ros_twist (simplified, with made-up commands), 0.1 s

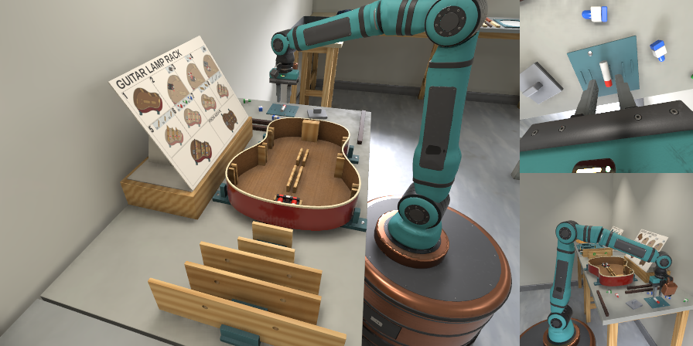R 535 -406 40, 0 0 -100, 95 -31 0, 30. Camera 635 788 549, 0 -80 -60, -100 1 -2

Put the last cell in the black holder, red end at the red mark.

twist: {linear: {x: -0.002, y: -0.005, z: -0.086}, angular: {x: 0.00, y: 0.00, z: 0.00}}
gripper: {position: 0.030}
